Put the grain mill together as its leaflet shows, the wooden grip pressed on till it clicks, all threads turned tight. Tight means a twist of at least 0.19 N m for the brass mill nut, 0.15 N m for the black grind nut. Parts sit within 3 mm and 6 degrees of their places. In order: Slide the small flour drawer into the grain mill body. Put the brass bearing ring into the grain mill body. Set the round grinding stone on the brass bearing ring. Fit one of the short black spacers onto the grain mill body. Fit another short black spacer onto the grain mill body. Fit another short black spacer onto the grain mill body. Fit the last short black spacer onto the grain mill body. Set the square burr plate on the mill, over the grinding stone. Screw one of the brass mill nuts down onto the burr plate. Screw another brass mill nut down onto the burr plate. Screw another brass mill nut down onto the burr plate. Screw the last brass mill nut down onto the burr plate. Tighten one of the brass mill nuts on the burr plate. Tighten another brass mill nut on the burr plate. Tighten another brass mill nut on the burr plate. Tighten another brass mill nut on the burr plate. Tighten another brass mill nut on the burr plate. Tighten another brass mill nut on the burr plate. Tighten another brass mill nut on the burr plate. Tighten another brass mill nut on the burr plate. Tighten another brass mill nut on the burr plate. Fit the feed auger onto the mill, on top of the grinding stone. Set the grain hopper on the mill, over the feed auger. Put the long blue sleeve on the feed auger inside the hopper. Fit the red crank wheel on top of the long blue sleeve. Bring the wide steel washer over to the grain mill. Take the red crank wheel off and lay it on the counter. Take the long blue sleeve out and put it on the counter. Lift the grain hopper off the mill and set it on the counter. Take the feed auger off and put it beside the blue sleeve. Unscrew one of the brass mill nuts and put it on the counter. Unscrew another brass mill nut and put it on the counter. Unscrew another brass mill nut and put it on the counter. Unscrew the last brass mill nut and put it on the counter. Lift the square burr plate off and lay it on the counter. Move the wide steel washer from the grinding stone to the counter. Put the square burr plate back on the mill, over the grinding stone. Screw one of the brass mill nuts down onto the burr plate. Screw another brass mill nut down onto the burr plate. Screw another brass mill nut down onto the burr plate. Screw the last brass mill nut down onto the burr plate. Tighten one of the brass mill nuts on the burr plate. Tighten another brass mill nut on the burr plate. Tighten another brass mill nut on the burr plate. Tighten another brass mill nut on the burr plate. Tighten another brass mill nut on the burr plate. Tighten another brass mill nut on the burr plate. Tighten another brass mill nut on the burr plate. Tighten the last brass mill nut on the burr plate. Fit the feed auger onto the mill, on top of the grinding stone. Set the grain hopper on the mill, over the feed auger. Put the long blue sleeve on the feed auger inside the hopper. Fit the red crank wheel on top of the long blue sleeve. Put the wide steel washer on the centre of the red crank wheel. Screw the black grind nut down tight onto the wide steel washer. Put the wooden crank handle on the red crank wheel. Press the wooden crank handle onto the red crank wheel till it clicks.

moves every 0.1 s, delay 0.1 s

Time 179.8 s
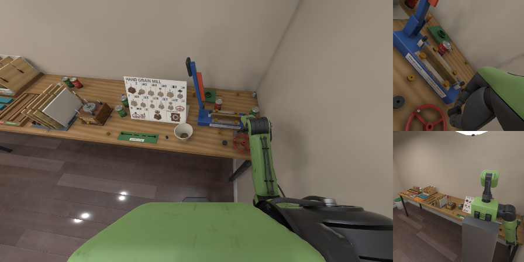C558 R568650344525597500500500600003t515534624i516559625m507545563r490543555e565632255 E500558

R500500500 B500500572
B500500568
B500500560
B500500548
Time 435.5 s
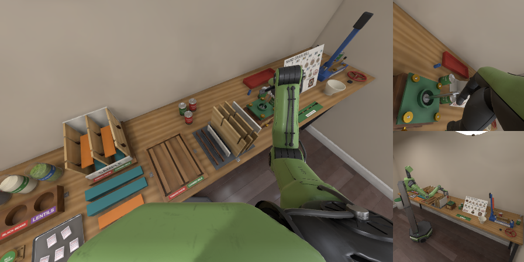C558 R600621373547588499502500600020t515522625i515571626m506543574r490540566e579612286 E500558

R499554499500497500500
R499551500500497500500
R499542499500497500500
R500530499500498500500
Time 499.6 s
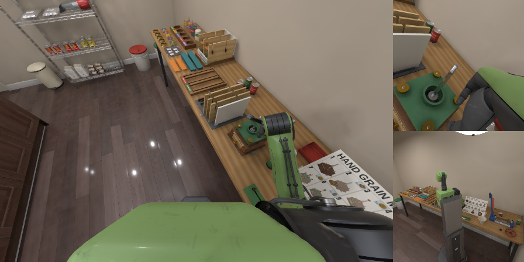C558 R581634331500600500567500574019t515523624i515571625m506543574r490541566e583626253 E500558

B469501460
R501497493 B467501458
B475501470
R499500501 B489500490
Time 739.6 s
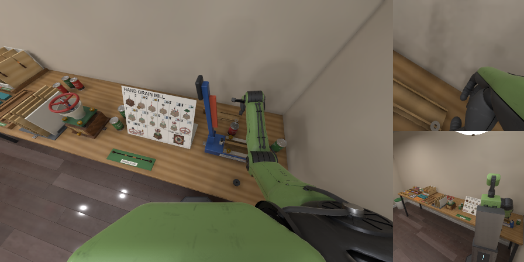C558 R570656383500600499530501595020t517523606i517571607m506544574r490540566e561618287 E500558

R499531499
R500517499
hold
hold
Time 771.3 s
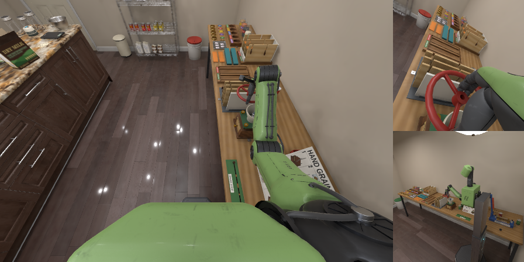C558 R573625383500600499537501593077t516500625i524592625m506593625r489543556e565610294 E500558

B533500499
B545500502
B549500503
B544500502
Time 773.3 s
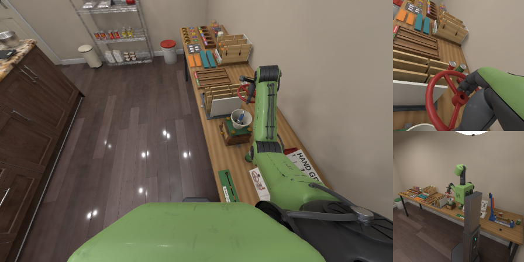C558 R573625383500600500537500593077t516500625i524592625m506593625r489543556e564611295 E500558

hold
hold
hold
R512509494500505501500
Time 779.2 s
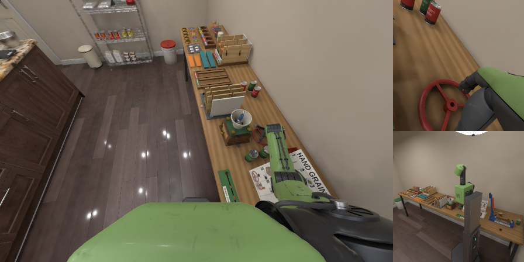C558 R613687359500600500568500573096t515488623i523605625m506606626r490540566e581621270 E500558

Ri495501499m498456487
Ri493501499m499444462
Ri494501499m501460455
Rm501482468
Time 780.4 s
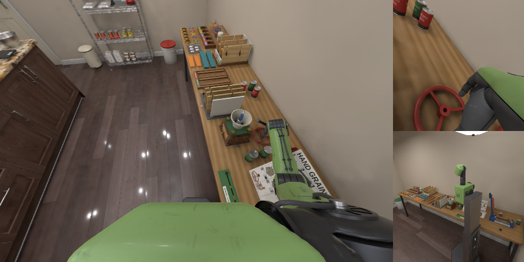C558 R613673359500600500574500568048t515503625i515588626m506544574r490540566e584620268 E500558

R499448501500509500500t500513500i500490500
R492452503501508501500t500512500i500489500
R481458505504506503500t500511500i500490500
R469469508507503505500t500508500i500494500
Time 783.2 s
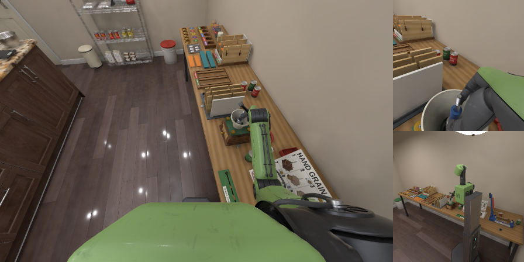C558 R569650369471591531574500567013t515527624i515567626m506544574r490540566e567628266 E500558

Rt500504500i500495500
Rt500504500i500494500
Rt500504500i501494500
Rt500504500i500499500
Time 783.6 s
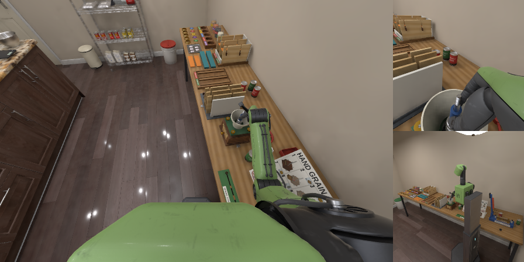C558 R569650369471591531574500567007t515530624i515562626m506544574r490540566e567628266 E500558

Rt500502499i500495498
Rt501507498i501491497m500500498r500500498
Rt501511497i502487496m500500497r500500497
Rm500500497r500500497
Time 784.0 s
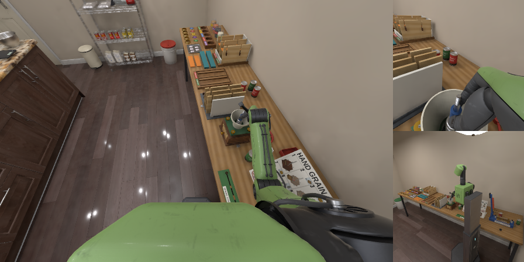C558 R569650369471591531574500567006t515531624i515561626m506544574r490540565e567628266 E500558

Rt501511497m500500497r500500497
Rm500500497r500500497
Rm500500497r500500497
hold
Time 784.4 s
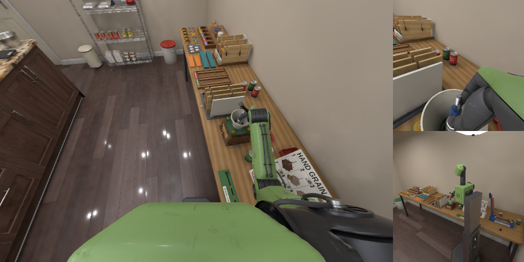C558 R569650369471591531574500567005t515532624i516560626m506544569r490540560e567628266 E500558

Rm500500497r500501497
R499499500
R499493500
R500486500500501500500m500500497r500501498
R500482500
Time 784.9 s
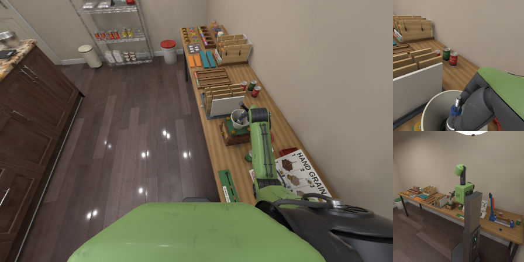C558 R569648369472591531574500567005t515532624i515560626m506544567r490541558e567628266 E500558

R499482500500501500500
R500482500500501500500m500501498r500501499
R500482500500501500500
R500482500500501500500
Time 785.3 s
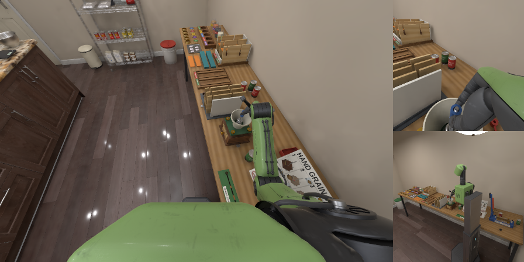C558 R569641369472591532576500565006t515532624i515560626m506545564r490543556e568627268 E500558

R499482500500501500500
R499482500500501500500
R500482500500501500500
R500482500
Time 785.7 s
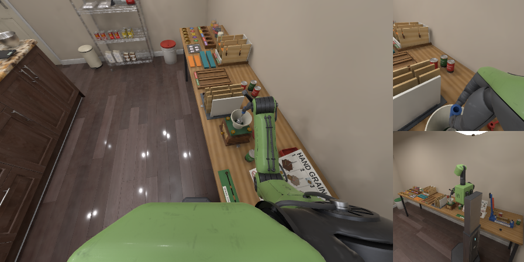C558 R569633369473591532577500564006t515532624i515560626m506545563r490543555e568625271 E500558

R500483500500501500500
R500490500
R500496500
hold
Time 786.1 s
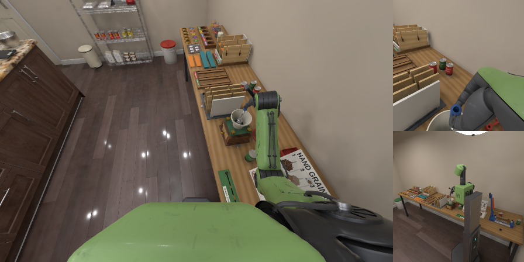C558 R569628369473591533577500563006t515532624i515560626m506545563r490543555e569624274 E500558

hold
R490510490500497500500
R481520479500493499500
R474526468500491499500
R472526463499490500500
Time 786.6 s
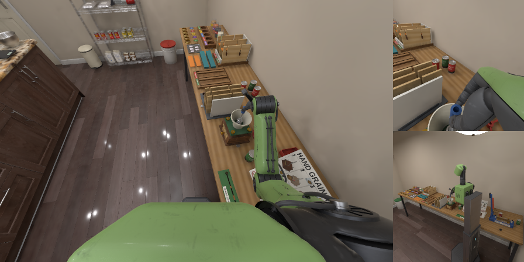C558 R564633363472591531573499568006t515532624i515560626m506545563r490543555e566629265 E500558

R470526460499490500500
R471523459500490500500
R472521457500491501500
R474520457500492501500
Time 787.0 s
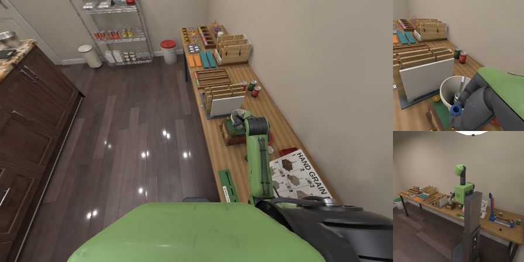C558 R554642348469591527564500577006t515532624i515560626m506545563r490543555e561633251 E500558

R478528462500493501500
R484539472500494501500
R491549485500496501500
R496554495
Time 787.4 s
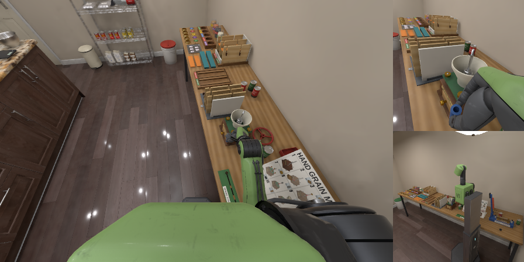C558 R545654333465591524556500583006t515532624i515560626m506545563r490543555e555635231 E500558

R499555499500498500500
R500552499
R500542499
R500531500
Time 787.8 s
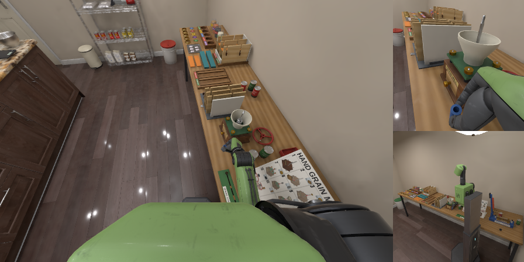C558 R544679331464591522553500585006t515532624i515560626m506545563r490543555e552634225 E500558

R501517500
R501506500
hold
hold
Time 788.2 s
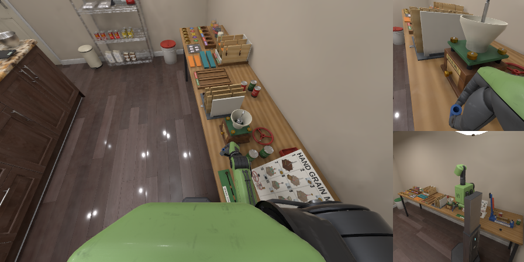C558 R544685331464590523553500585006t515532624i515560626m506545563r490543555e552635225 E500558

hold
R500508500
R500516501
R499518501500499500500
R500515500
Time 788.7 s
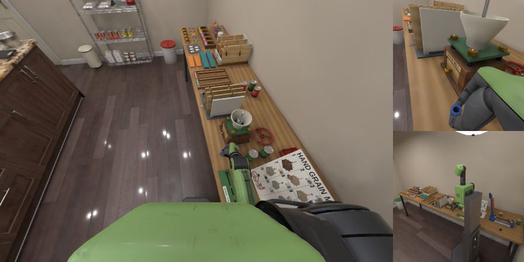C558 R544690331464591522553500585006t515532624i515560626m506545563r490543555e552635226 E500558

R500509499
R500503500500500500500
hold
hold
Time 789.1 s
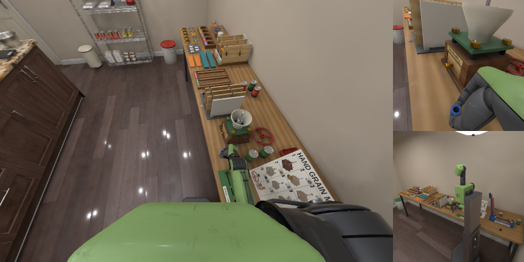C558 R544693331464591522553500585006t515532624i515560626m506545563r490543555e552635227 E500558

R500499500t501508498i501491498
Rt500503499i500497499
R500498500t500499500i500501500
R500495500t500498500i500502500
R500485500t500497500i500503500
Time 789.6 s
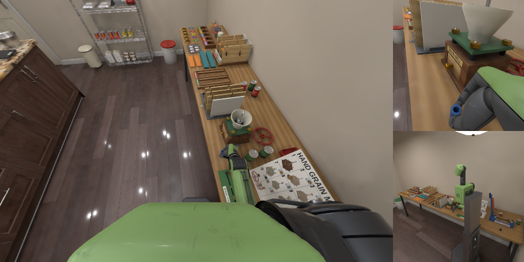C558 R544692331464591522553500585008t515531624i515561626m506545563r490543555e552635227 E500558

R500473500t500496500i499504500
R499460500t500492500i499509499m500498504r500498504
R499453499500501500500t500494500m500499504r500499505
R500452500i500505500m500500505r500500506
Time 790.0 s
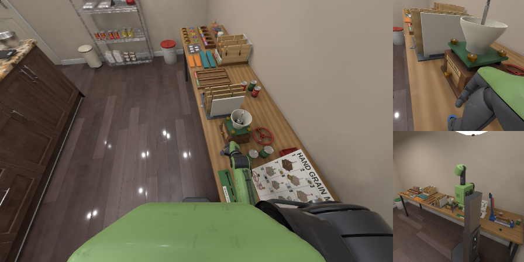C558 R544679331464591523553500585017t515524624i515568625m506544565r490542558e553634225 E500558

R500459500500501500500m500500503r500499506
R499475500m500498505
Rr500498504
Rm500499504
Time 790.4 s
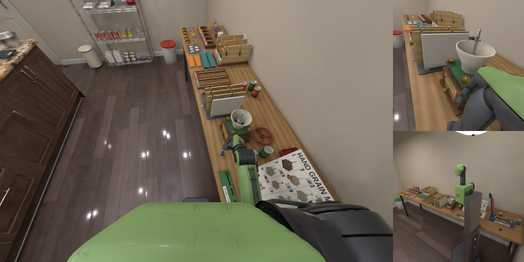C558 R544665331464591523554500584020t515522624i515572626m506543569r490541564e554635226 E500558

Rr500500501
hold
Rt500493501i500509499m500502505r500500501
Rt499475501i500526497m498513525r499502515
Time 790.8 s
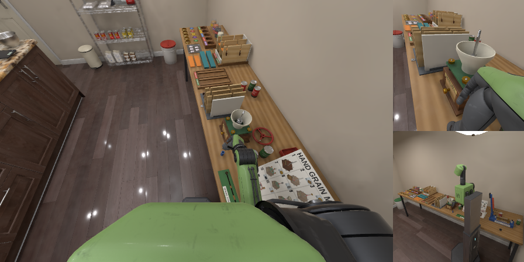C558 R544665331464591523554500584020t515522624i515572626m506542573r490540566e553635226 E500558

Rt500455492i502543490m497546541r497525542
Rt500453483i506544485m498577530r496562546
Rt500466481i506529486m500574508r497587520
Ri504516490r500566497
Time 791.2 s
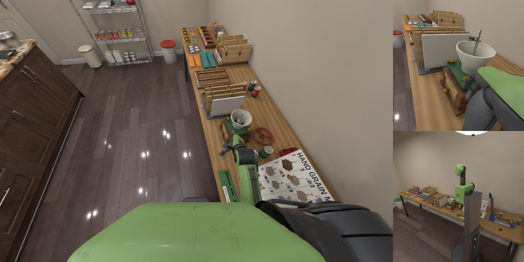C558 R544665331464591523554500584096t515474615i518619614m503601617r487580615e553635226 E500558

Rt501494495
Rt501499498r501509494
R500497500t501503504i500496504m500497504r500496504
R500484500t500505504m500496504r500496504
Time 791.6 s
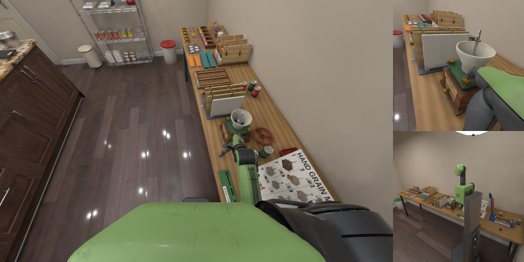C558 R544665331464591523554500584096t515464607i521629608m504629609r487629606e553635226 E500558

R500468501500501500500t500504504i500494505m500495504r500495504
R500456501t500504503m500496503r500498502
R500451501500501500500
R499448501500501500500t500501500i500497501m500499500r500499501
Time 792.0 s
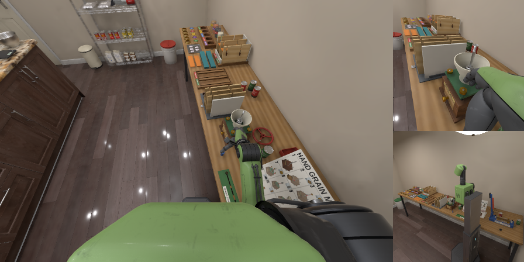C558 R544651331465591524555500584096t515469612i521623613m504624614r487624610e554635229 E500558

R500450504499501499500t500507504i500493503m500497501
R505459516498499496500t500501501i501500500m499500500
R511471530496496491500t500505503i500498502m500498501
R517487541495493488500t500511505i500494503m500496502
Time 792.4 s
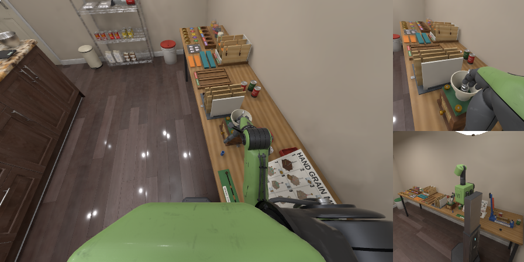C558 R547631338470593521554498584096t515473614i521620615m504622614r487623611e556634250 E500558

R520498546494492487500t500499499i500501499m500501500
R523501546493492487500t500494497i500505497
R526499545493492487500t500492496
R528497543494492487500
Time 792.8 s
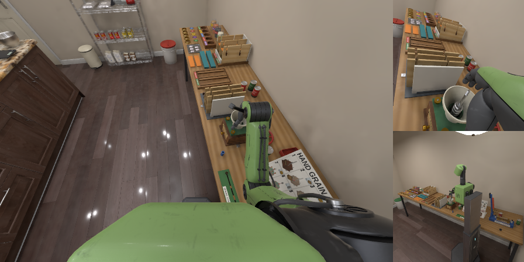C558 R555631354484598510544498590096t515473614i521621614m504622615r487623611e559630266 E500558

R528499541494492488500
R524512532495494491500
R517525520497495494500
R509530508499497497500
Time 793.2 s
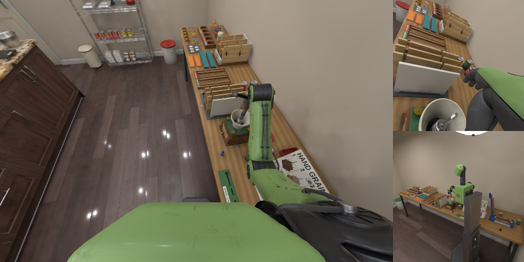C558 R566634369498600500534500594096t515471613i521622613m504623614r487623611e562622281 E500558

R504527501
R501517499
hold
hold
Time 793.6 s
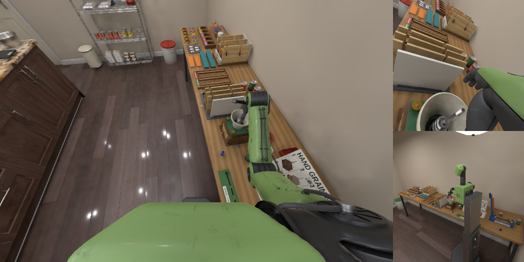C558 R567643370500600500533500595096t515471613i521622613m504623614r487623611e563623279 E500558

hold
R500514500500499500500
R500528500500498500500
R500532499
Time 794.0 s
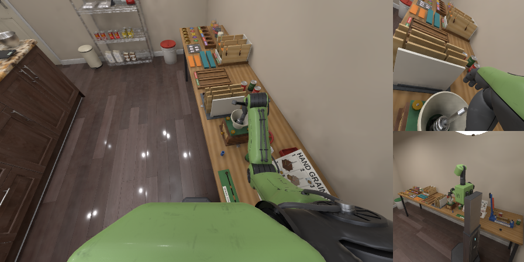C558 R567648370500600500531500595096t515471613i521622613m504623614r487623611e562624277 E500558

R500525500500499500500
R500514500500499500500
hold
hold
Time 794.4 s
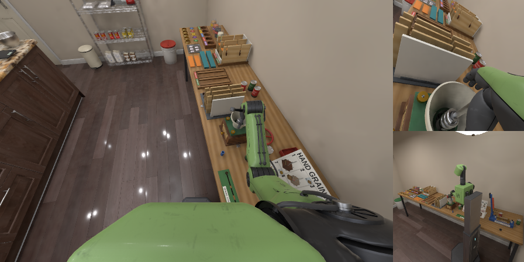C558 R567655370500600500530500595096t515471613i521622613m504623614r487623611e562625275 E500558

hold
Rt500505503i500496503m500495503r500495504
hold
Ri500496504m500495504r500495504
Ri500496503m500496503r500494504
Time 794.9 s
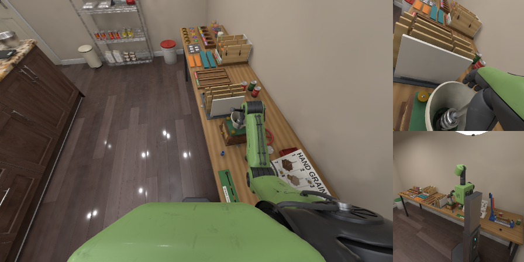C558 R567655370500600500530500595096t515475616i521619616m504619617r487619614e562625275 E500558

Rt500501501i500495504m500496503r500494504
Rt500501501i500493504m500495503r500494504
Rt500503502i500493504m500496503r500494503
Rt500504502i500494503m500496503r500493503
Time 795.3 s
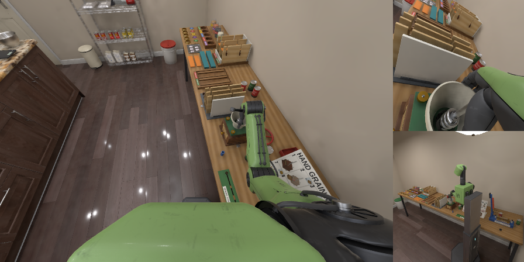C558 R567655370500600500530500595096t515477617i521613620m504613621r487612619e562625275 E500558

Rt500504502i500498501m500496503r500493502
Rt500499499m500495503
Rt500501500i500495502m500499500r501500500
Rt500507502i500492503m500498499r500501500
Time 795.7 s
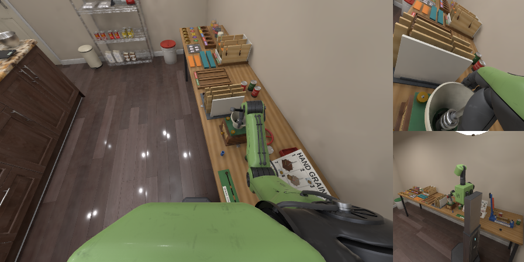C558 R567655370500600500530500595096t515478618i521612621m504610624r487607621e562625275 E500558

Rt500513504i500490503m500497499r501500500
Rt500513504i500489503m500496500r500498501
Rt499511503i499488504m500495501r500496501
Rt499509502m500493501
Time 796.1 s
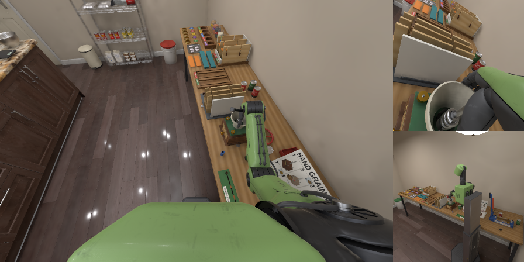C558 R567655370500600500530500595096t516482620i522612621m504612623r487609621e562625276 E500558

Rr500495501
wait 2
R500494500
R500487500t497508502r501497501
R500481501500501500500
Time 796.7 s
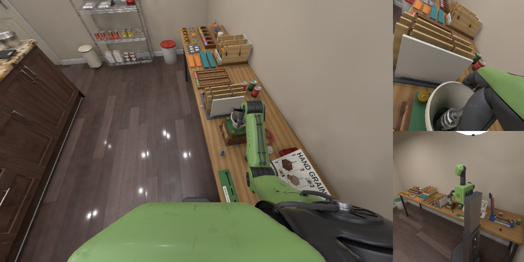C558 R567654370500600500530500595096t516483620i521612621m503611623r487609621e562625276 E500558

R500480500
R500480500500501500500
R501481500
R501482500500501500500
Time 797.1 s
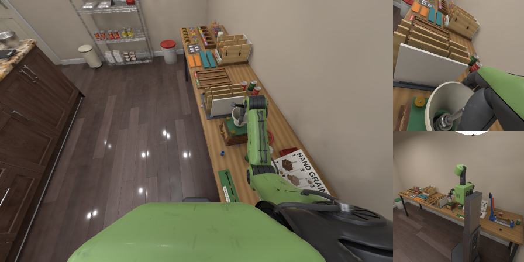C558 R567647370500600500531500595096t515482620i521612621m503611623r487609621e562624278 E500558

R500482500
R499482500500501500500t497508502m502494502r501496501
R500481500
R500482500
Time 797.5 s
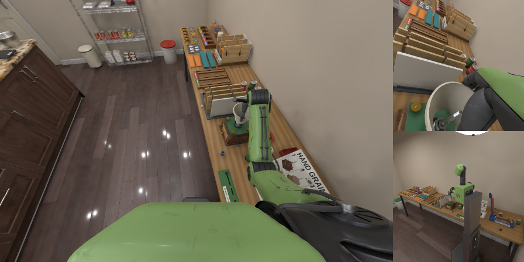C558 R567640370500600500533500594096t515482620i521612621m504611623r487609621e563622280 E500558

R500482500
R500482500500501500500
R500482500
R499482500
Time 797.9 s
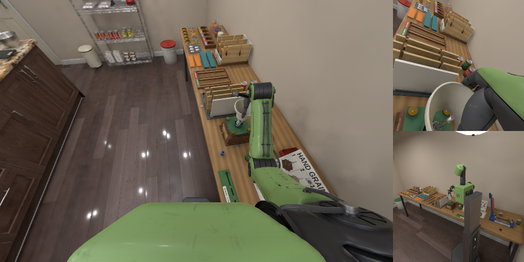C558 R567632370500600500534500594096t515481620i522612621m505611623r488609621e563620283 E500558

R499482499
R500482499500501500500
R500482500
R500482500
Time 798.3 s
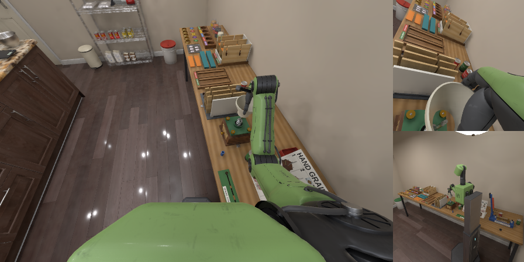C558 R567625370500600500534500594096t515481620i522612621m505611623r488609621e564618286 E500558

R500483500
R500489500t499508502m500494501
hold
hold
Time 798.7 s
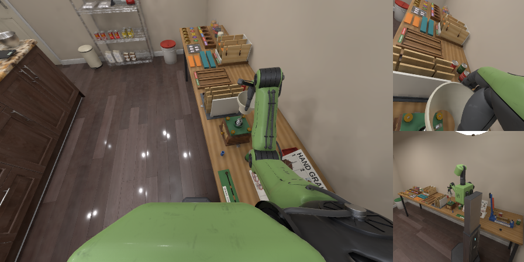C558 R567619370500600500535500594096t515481620i522612621m504611623r488609621e564615290 E500558

hold
R495491496500498500500
R488487491500496500500
R479500483500492499500
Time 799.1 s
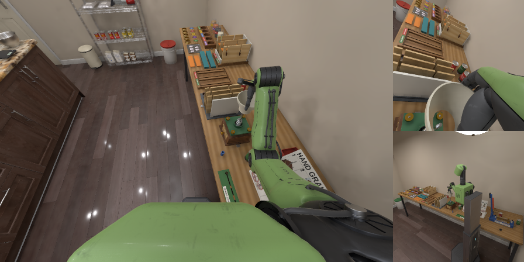C558 R565616368500600500532500595096t515481620i522612621m504611623r488608621e562615290 E500558

R472521474499489499500
R469531468499488499500t498507501i498488504r501496501
R470530466499488500500
R471528463500489501500
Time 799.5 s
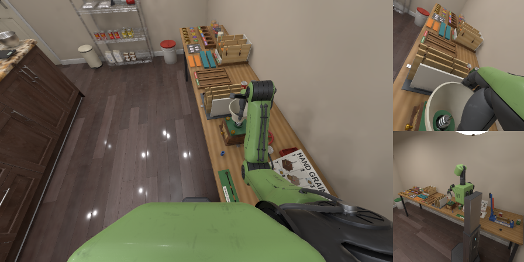C558 R555625358502600499518500598096t515481619i521611621m504611623r488608621e558623281 E500558

R472525462500489501500
R475521463500490501500
R479516467500492501500
R487509480
